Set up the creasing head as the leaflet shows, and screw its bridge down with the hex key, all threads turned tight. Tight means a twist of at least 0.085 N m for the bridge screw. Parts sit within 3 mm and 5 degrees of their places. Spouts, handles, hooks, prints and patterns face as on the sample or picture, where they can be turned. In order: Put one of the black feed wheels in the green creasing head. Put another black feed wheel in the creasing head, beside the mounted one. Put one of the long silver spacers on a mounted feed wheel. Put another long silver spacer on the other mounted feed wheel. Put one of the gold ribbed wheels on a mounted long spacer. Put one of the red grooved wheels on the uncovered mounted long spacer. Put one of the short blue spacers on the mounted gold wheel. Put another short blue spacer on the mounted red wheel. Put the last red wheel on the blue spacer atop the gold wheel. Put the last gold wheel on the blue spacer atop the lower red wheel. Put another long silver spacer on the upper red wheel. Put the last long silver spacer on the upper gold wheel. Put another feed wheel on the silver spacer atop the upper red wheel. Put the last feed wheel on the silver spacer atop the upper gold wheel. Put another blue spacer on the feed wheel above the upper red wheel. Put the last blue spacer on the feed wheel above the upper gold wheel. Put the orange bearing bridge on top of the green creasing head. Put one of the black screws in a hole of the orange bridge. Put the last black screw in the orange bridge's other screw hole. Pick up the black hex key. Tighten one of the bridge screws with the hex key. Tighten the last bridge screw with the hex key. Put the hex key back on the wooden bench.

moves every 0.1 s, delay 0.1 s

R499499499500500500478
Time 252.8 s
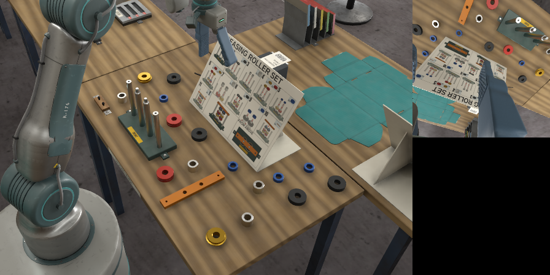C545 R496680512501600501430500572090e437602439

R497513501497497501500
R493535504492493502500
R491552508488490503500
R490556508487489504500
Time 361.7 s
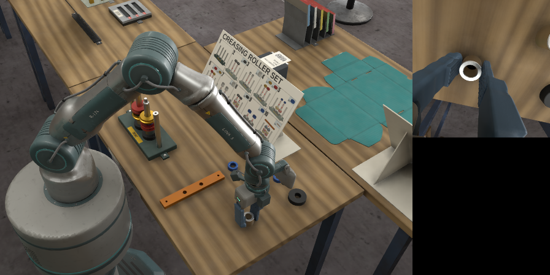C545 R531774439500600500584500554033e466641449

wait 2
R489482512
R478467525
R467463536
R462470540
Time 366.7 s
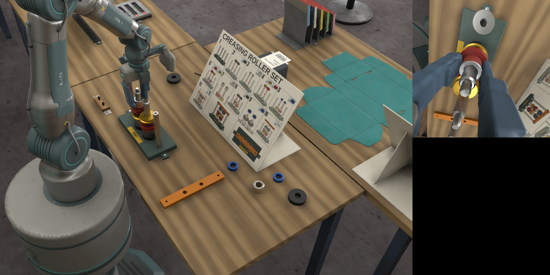C545 R443746538500600500584500554033e408616479

hold
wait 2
R500498499
R501493499
R501471500
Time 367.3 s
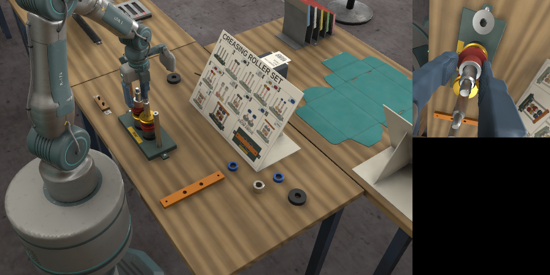C545 R444745538500600500584500554039e408616479

R502449499500500500507
R505445495
R513455490
R527478481
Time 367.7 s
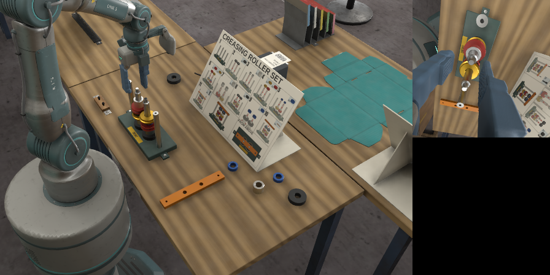C545 R445726537500600500584500554046e403614469

R541499472
R548511466500500500500
R550514464
R550515463
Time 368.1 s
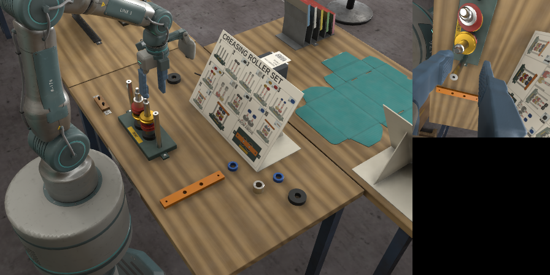C545 R463726525499600500584501554046e404614467

R551515463
R551516463
R551516463
R551516463
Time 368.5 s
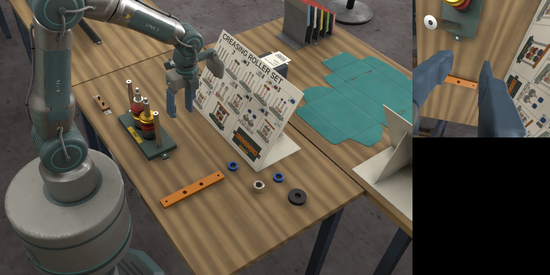C545 R485733510499600501584501554046e415616470

R551515464
R551515464
R550515464
R550516463500500499500
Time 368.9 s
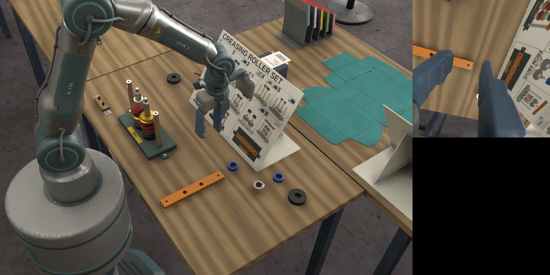C545 R507739494499600500584501554046e431620471

R550516463
R550516464
R549516465
R545520467
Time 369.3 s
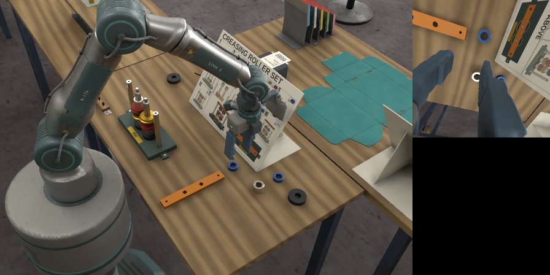C545 R529746479499600501584501554046e449628468

R538525472
R523534483
R508538494
R500525499
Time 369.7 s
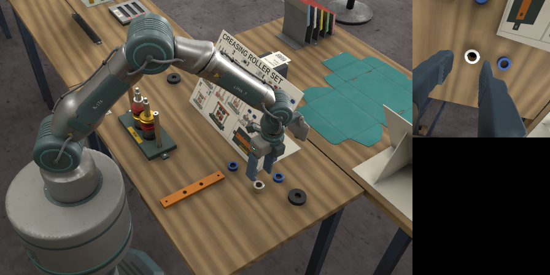C545 R543759469499600501584501554046e464639464

hold
hold
R499499500
hold
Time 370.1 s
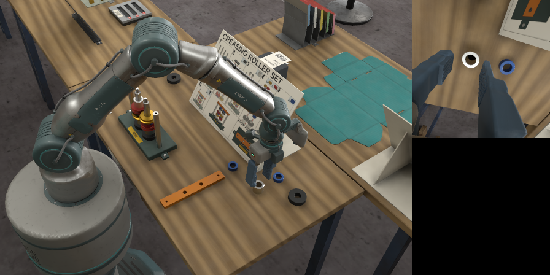C545 R543763469500600500584500554046e467642464

hold
hold
R498498501
hold
hold
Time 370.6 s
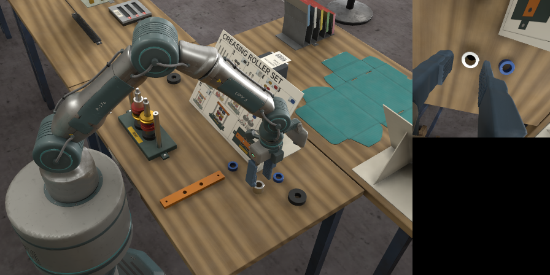C545 R543763470500600500584500554046e467642464

hold
R498509499
R497519498
R497521499
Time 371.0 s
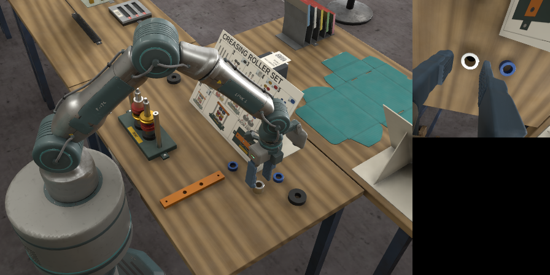C545 R542766469500600500584500554046e467642464

R498516500
R498511500
R498506500
R499502500
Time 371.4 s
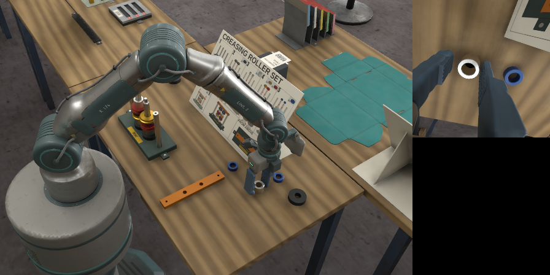C545 R542773469500600500584500554046e471646464

R499500500500500500479
hold
hold
hold
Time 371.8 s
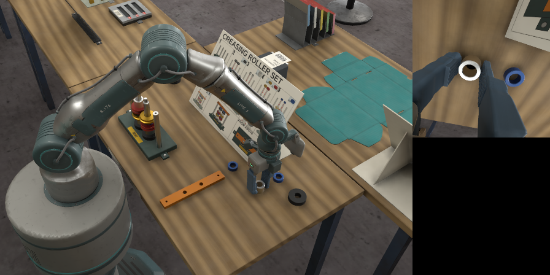C545 R542774469500600500584500554033e471646464

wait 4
R498498500
hold
hold
hold
R499471500
R497446501
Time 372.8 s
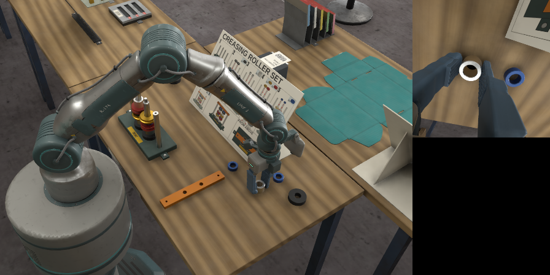C545 R542773469499600500584501554033e471646464

R486441507
R473455516
R460467525
R451475530
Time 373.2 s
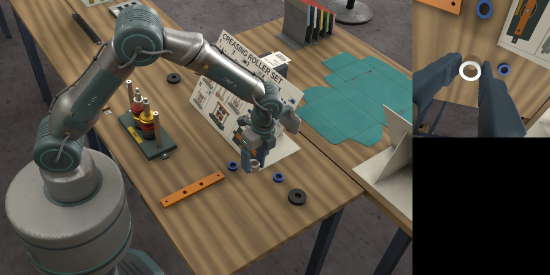C545 R534751474500600500584500554033e458634465

R447479532
R446479532
R446479532500500501500
R446479532
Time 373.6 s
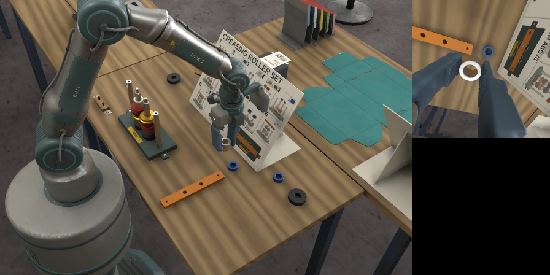C545 R512742487501600500584500554033e439623469

R446479533
R446479533
R446480533
R446480532
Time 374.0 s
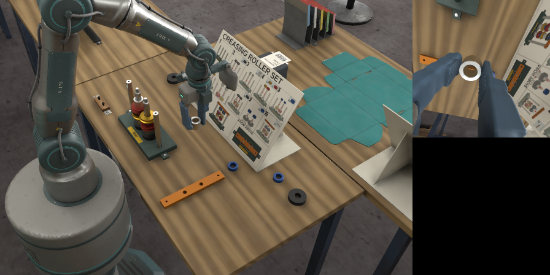C545 R489734502501600499584500554033e420617469

R446479532
R447479532
R447479533
R449482531
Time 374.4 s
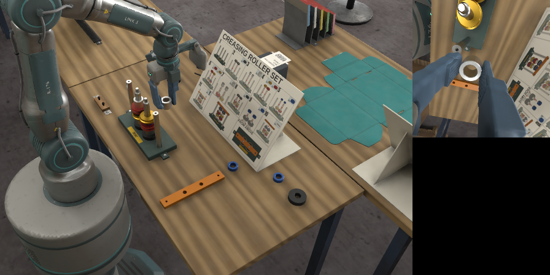C545 R467725515501600500584500554033e404614465

R460494524
R473506516
R486508509500500501500
hold
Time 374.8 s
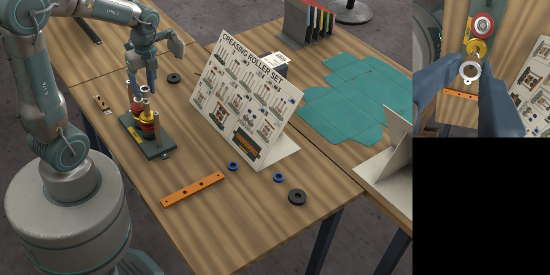C545 R452724525500600500584500554033e398614461

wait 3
R500499499
hold
R500499499
R500499499
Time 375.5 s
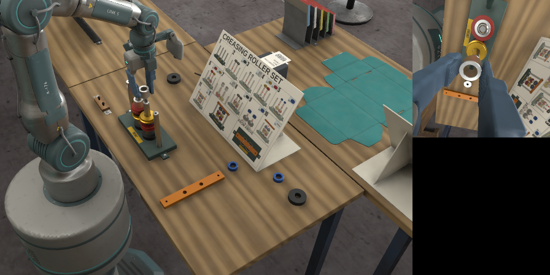C545 R451725525500600500584500554033e399614462

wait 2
R500505499
R500512500
R500518500
R499521499
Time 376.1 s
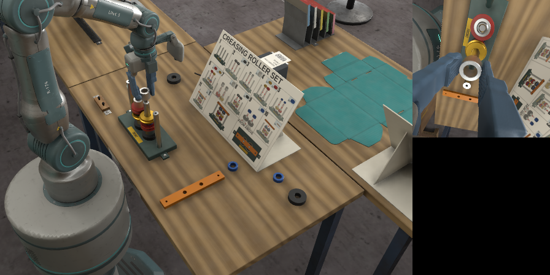C545 R452727525500600500584500554033e400614464

R499518499
R499516499
R499520499
R500525499
